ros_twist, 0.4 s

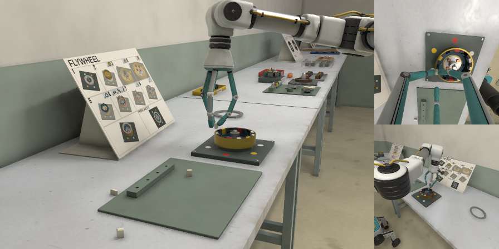R 565 -399 77, -1 14 -99, -90 42 7, 31, tips 0 -10 200, 8 5 200, -40 23 199. Base. Camera 207 598 356, 39 -88 -26, -91 -41 0

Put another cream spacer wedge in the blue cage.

twist: {linear: {x: -0.001, y: -0.007, z: -0.013}, angular: {x: 0.00, y: 0.00, z: 0.00}}
gripper: {position: 0.027}
thumb: {thumb_x: 0.000, thumb_y: 0.000, thumb_z: 0.000}
index: {index_x: 0.000, index_y: 0.000, index_z: 0.000}
middle: {middle_x: 0.000, middle_y: 0.000, middle_z: 0.000}
cmd_vel: {linear: {x: 0.000, y: 0.000}, angular: {z: 0.000}}
